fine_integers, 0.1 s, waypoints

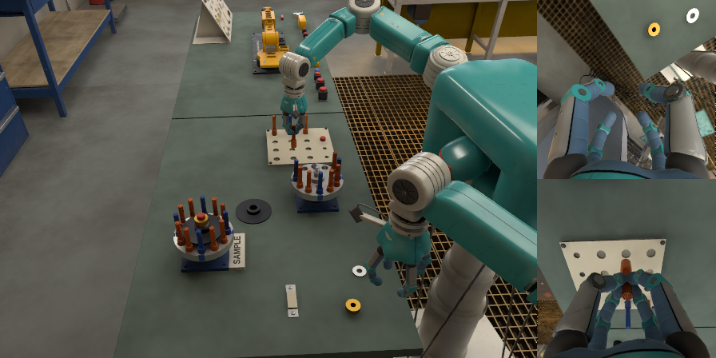R 429 -421 121, 0 0 -100, 57 -82 0, 5, tips 0 -8 123, 9 0 123, 0 10 123, -10 0 122. L 421 295 259, 1 0 -100, 0 -100 0, 45, tips 0 29 123, 29 0 123, 0 -29 123, -29 0 123. Base. Camera 722 765 890, -14 -77 -62, -98 19 -2
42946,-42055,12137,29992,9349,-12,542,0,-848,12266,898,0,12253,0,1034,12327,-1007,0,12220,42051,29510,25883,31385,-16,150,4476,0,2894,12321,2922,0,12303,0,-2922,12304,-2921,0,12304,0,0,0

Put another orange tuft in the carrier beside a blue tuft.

43756,-37403,13599,29797,10033,-29,39,0,828,11143,-1297,0,10756,0,-1472,10578,1178,0,10824,42056,29537,25889,31415,6,-9,4499,0,2939,12359,2978,0,12363,0,-2977,12364,-2978,0,12364,33,-2,1
